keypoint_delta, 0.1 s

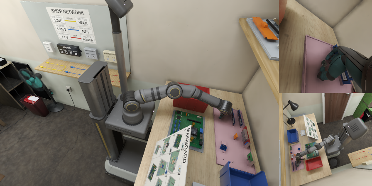R 564 833 608, 0 100 0, 85 0 52, 16, tips 14 20 91, 14 59 91, 5 37 62. Base. Camera 839, -2 69 72, 100 3 0

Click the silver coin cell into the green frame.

R499501500506500503495501497t501505499i501495500m500500499
